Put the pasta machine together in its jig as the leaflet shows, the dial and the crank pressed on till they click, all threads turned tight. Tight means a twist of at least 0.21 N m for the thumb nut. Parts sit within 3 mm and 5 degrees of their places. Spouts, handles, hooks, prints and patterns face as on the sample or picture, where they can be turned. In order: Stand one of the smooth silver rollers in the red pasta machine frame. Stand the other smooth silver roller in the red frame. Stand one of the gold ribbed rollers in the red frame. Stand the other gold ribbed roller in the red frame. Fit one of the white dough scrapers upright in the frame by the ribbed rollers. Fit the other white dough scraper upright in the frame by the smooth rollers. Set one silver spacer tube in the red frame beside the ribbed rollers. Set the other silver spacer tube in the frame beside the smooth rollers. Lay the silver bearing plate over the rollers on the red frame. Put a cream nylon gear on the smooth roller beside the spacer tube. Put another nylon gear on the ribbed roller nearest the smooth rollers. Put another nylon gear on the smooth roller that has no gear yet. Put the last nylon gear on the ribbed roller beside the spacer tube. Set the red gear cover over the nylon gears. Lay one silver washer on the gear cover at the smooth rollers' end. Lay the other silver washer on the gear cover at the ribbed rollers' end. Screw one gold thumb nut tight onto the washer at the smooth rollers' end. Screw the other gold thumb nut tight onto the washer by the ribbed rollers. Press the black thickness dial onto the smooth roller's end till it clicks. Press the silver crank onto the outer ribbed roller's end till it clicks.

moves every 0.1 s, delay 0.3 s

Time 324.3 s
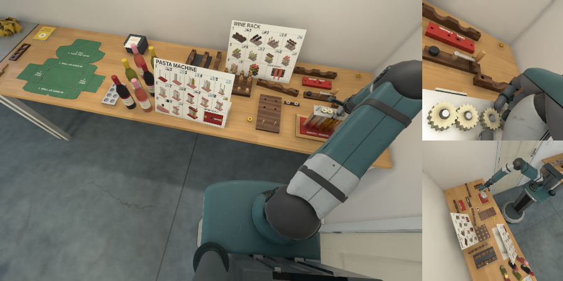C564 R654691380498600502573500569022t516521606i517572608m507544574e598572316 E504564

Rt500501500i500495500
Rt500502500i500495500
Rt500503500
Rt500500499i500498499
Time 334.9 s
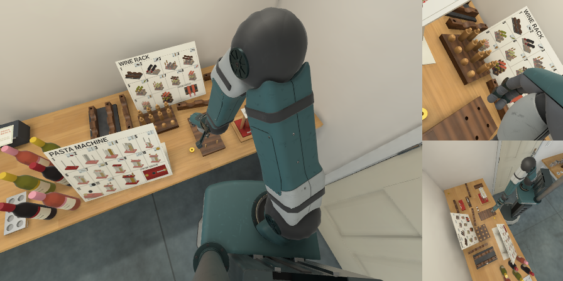C564 R490680353511599509435500576067t515506625i524588626m506588625e520543305 E504564

B529497414
B528497415
B528497417
B528497420
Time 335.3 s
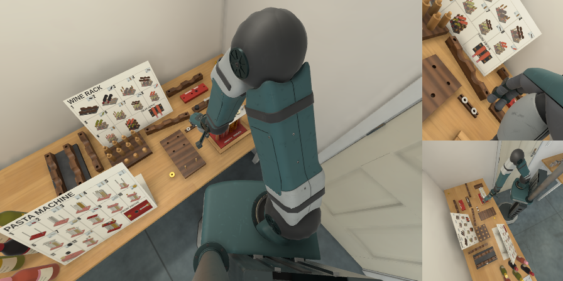C564 R490680353511599509435500576067t515506625i524588626m506588625e520543305 E504564

B526498423
B525498428
B523498431
B522498435
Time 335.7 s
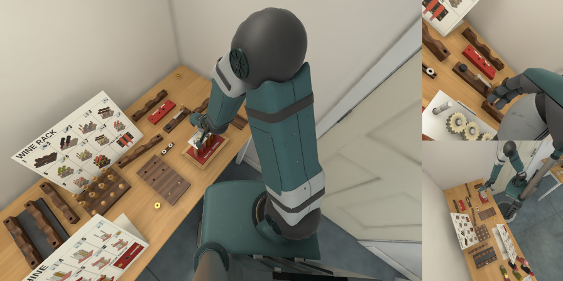C564 R490680353511599509435500576067t515506625i524588626m506588625e520543305 E504564

R500500500 B520498441
B518498447
B515498453
B513498459
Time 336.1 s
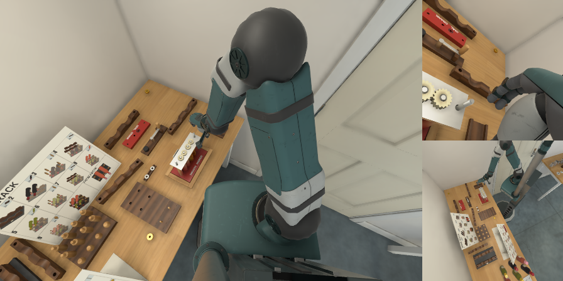C564 R490680353511599509434500576067t515506625i524588626m506588625e520543305 E504564

B512499465
B509499473
R500500500 B507499480
B504499485
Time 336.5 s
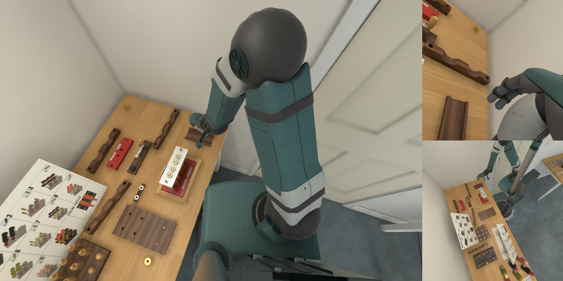C564 R490680353511599509434500576067t515506625i524588626m506588625e519543305 E504564

R499499499
hold
R500500499
hold
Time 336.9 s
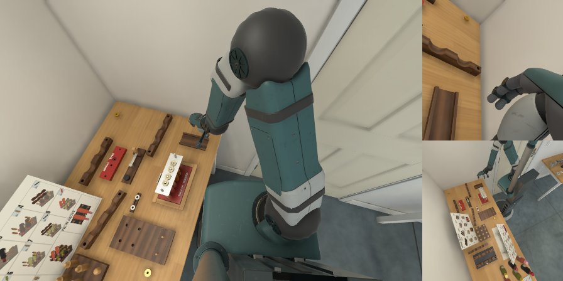C564 R489680353510599509434500575067t515506625i524588626m506588625e519543305 E504564

hold
hold
hold
R495496499500499500500 B500500500
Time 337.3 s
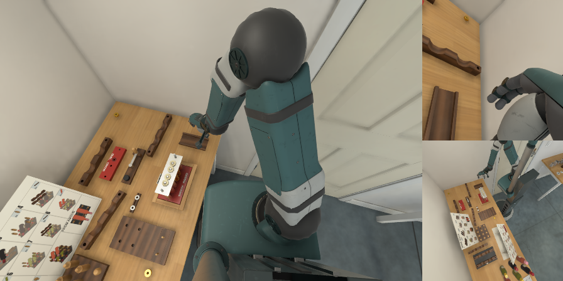C564 R489680353510599509434500575067t515506625i524588626m506588625e519543305 E504564

R488494498500497500500
R477498496500494500500
R466506493500492500500
R454511492500490500500
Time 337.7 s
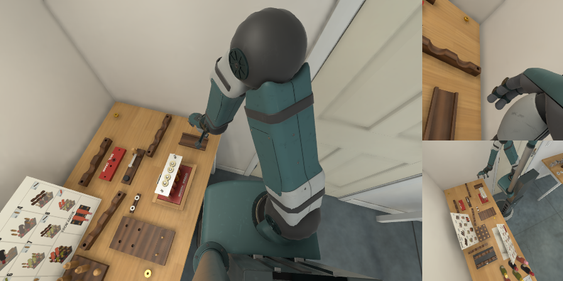C564 R487678352510599509433500574067t515506625i524588626m506588625e519542304 E504564

R447513490500488500500
R443514488500488500500
R442514488500488501500
R442514488500489501500
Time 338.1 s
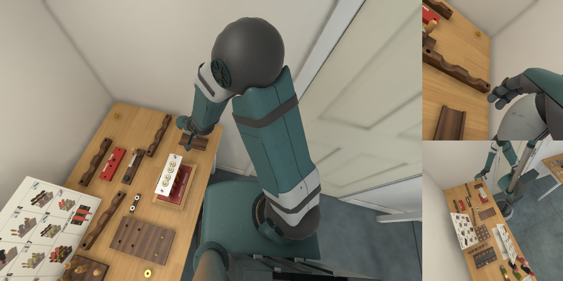C564 R470682350509599511423500564067t515506625i524588626m506588625e510547304 E504564

R443513487500490501500
R443514486500490500500
R443514486500490500500
R443514486500491501500
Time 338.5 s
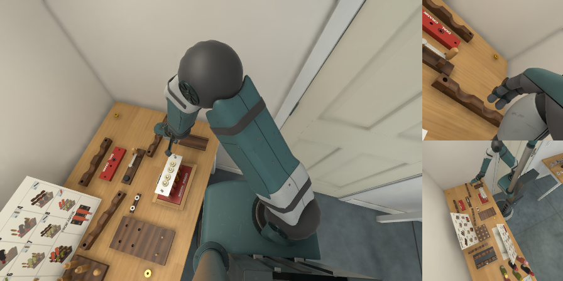C564 R447688346508599512414500551067t515506625i524588626m506588625e498555303 E504564

R444514486500492501500
R444514485500492501500
R444515485500492501500
R444515484500493501500
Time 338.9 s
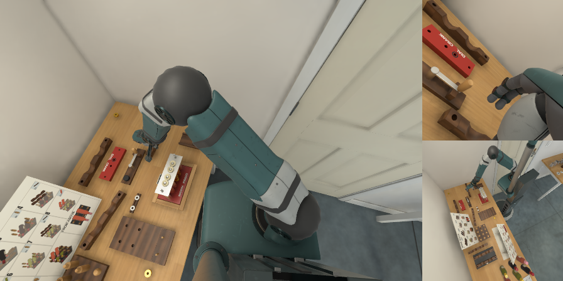C564 R424694341506599513408501540067t515506625i524588626m506588625e486565301 E504564

R445515484500493501500
R445514484500493501500
R446514484500494501500
R449513485500494501500
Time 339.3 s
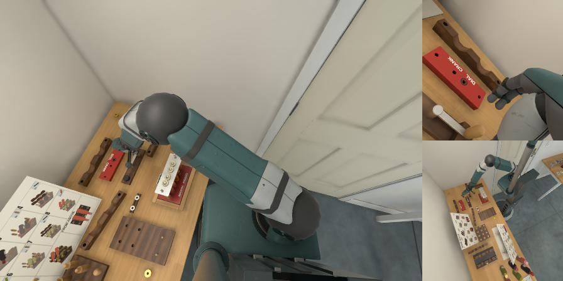C564 R401700335505599513405501530067t515506625i524588626m506588625e476578298 E504564

R455513487500495501500
R468513491500497501500
R482514494500498501500
R492509497
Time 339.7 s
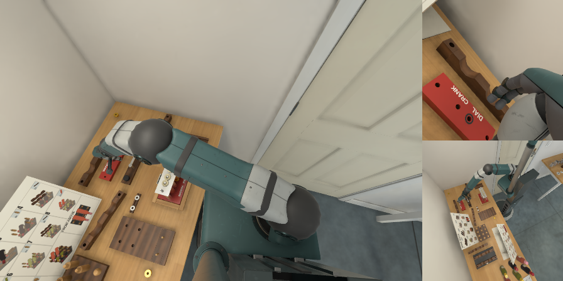C564 R380706329504599513402501522067t515506625i524588626m506588625e469595294 E504564

hold
hold
hold
hold
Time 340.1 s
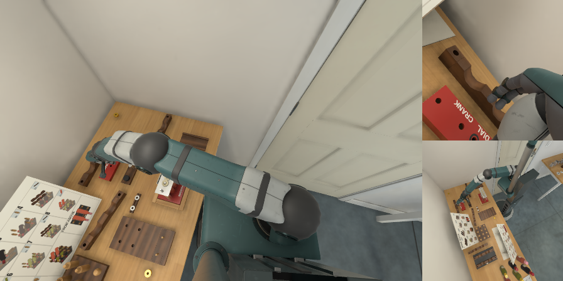C564 R375710328503599514402500520067t515506625i524588626m506588625e467602293 E504564

R500511504
R501523507500501500500
R502533507
R501533506500501500500
R501529505
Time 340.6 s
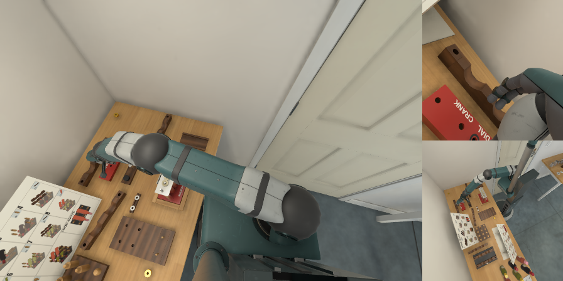C564 R375714329503599514402500520067t515506625i524588626m506588625e467607294 E504564

R501521504
R501512502
hold
hold
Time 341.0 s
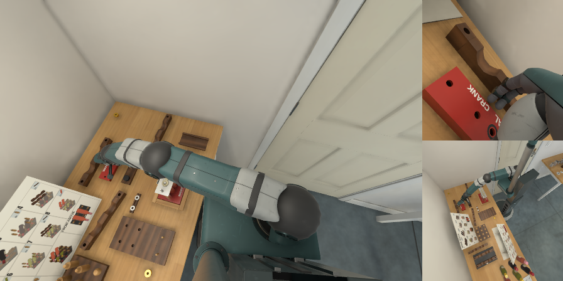C564 R376726331504599514402501521067t515506625i524588626m506588625e467619294 E504564

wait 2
Rt500504500i500496500m500495500
hold
Rt500504500i500496500m500495500
Rt500504500i500496500m500495500
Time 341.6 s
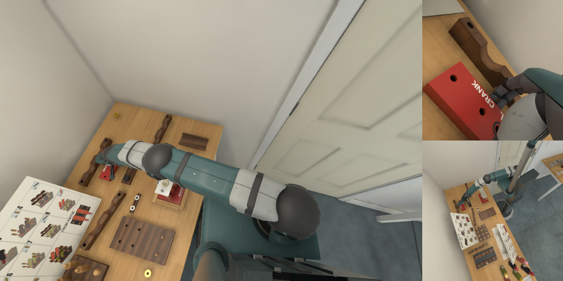C564 R376727331503599514402500521067t515506625i524588626m506588625e467620294 E504564

Rt500504500i500496500m500495500
Rt500504500i500495500m500495500
Ri500498500m500498500
Rt500516498i499494499m500494498
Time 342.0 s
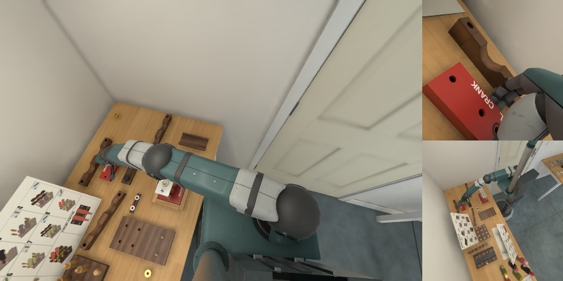C564 R376727331503599514402500521057t516511625i524583626m506582625e467620294 E504564

Rt501527495i499489498m500489497
Rt502530494i499487498m500487497
R500499500t502530494i499484498m500484497
R500495500m500484496
R500491500
R500483500i499485498
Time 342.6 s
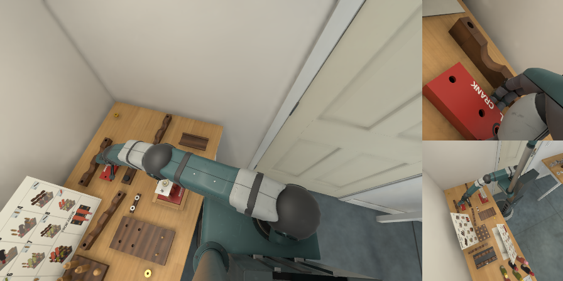C564 R376727331503599514402500521052t515513624i524581625m506580625e468620294 E504564

R501478500
R500476500
R500479500
R500487500
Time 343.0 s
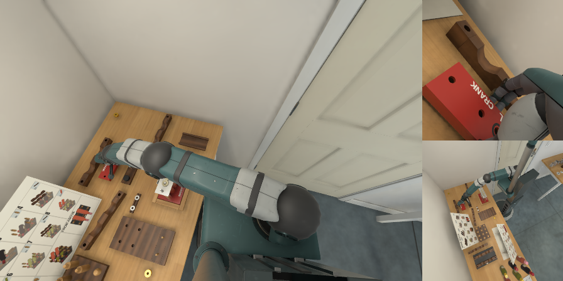C564 R376722331503599514402500521052t515513625i524580625m507579625e467614294 E504564

hold
hold
hold
R501487500
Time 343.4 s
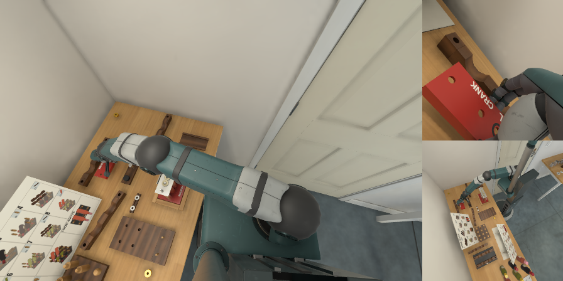C564 R376715331503599514402500521052t515513625i524580625m507579625e467609294 E504564

R501473500499502500500t503531493
R504460499496505500500
R509457497493508499500
R512465496491511498500
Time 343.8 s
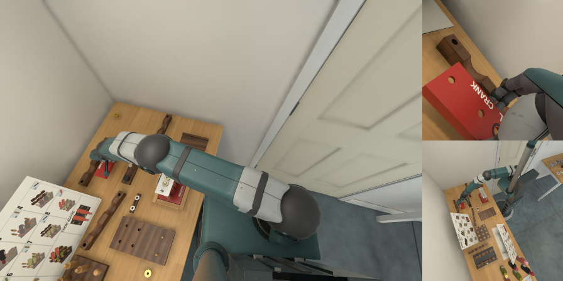C564 R376711331503599513403500522052t515513624i524580625m507579625e468604294 E504564

R515478496489514497500
R516488495488515496500
R516491495489515496500
R516492495489516497500
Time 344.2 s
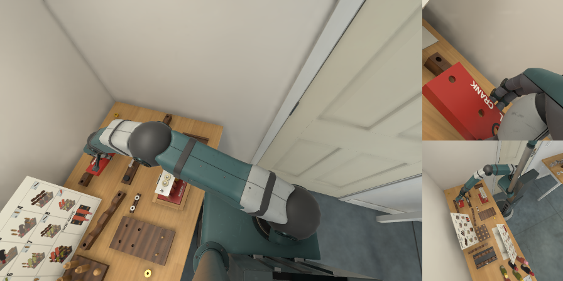C564 R380697329506600501407506536052t516513624i524580625m507580625e470590294 E504564

R516492495489516497500
R516492495490516496500
R517492495490516496500
R517492495491516496500
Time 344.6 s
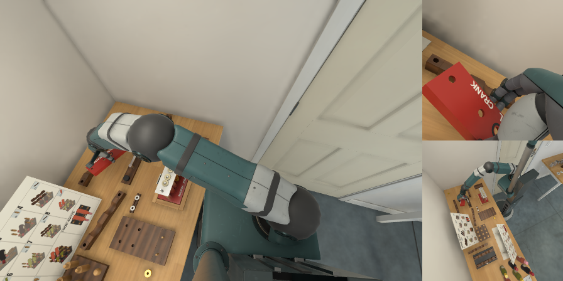C564 R387694327509598483418517555052t516513624i524580625m507580625e472584294 E504564

R516492495491516496500
R517493494491517496500
R517492494491517496500
R517492495492517495500
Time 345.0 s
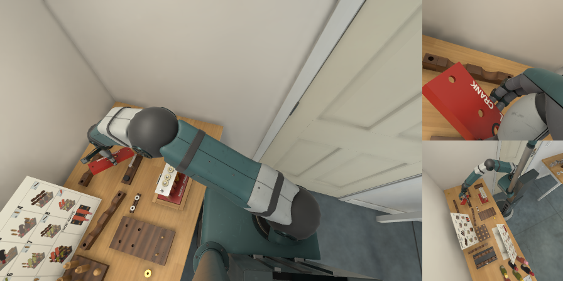C564 R394691324508594468433529569052t516513624i524580625m507580625e474578294 E504564

R517492495492517495500
R517492494493517495500
R517491494493517495500
R517492494494517495500
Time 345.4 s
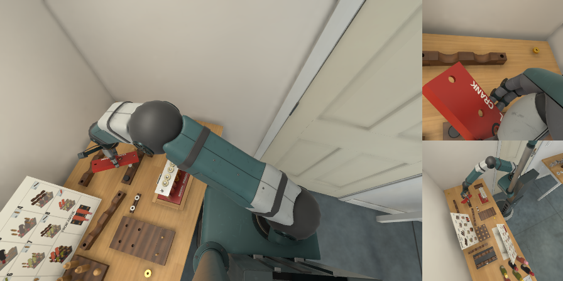C564 R401688321504589455454542579052t516513624i524580625m507580625e477573294 E504564

R517492494494517495500
R517493494494517494500
R517492493494517494500
R518492493495518494500
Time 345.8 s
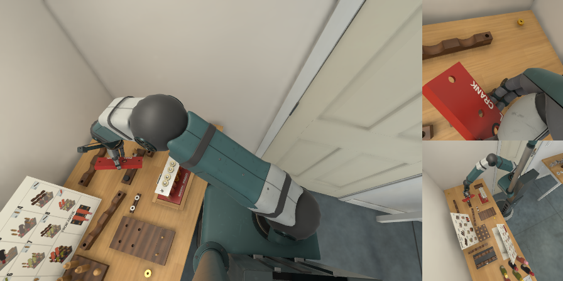C564 R407684318497585447478551583052t516513624i524580625m507580625e479568293 E504564

R518492493495518494500
R518492493496517493500
R517491493496517493500
R518492493497517493500
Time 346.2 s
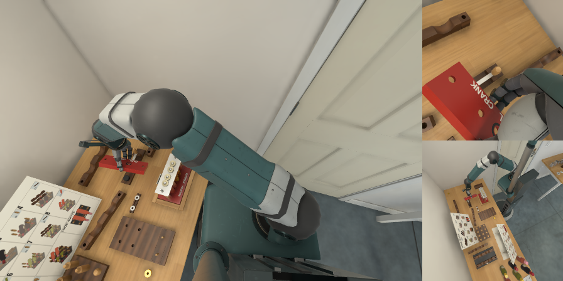C564 R414681315490581442504558581052t516513624i524580625m507580625e482564292 E504564

R518492492497517493500
R518492492497517492500
R517491492498518492500
R517491492498518492500
